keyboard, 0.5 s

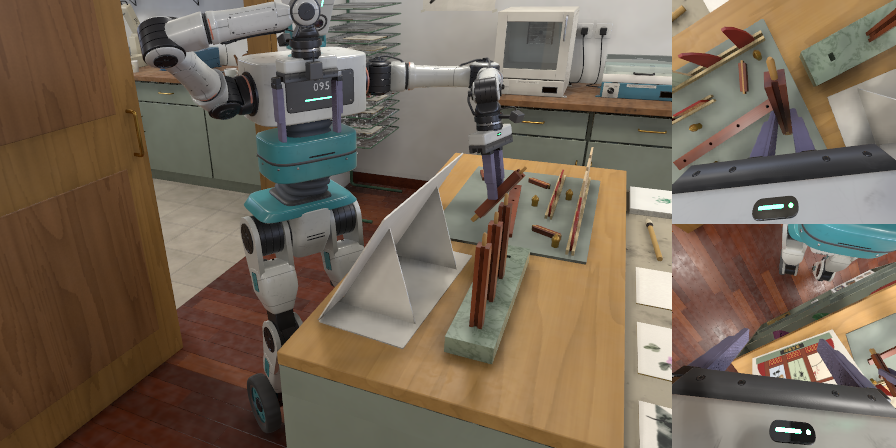R -69 334 1228, 0 100 0, 87 0 49, 128. L 395 533 1312, 14 98 -15, -71 0 -70, 23. Base. Camera 663, -1 42 91, 100 3 0

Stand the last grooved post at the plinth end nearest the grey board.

L> r12 s46 k8 e19 l5 x23
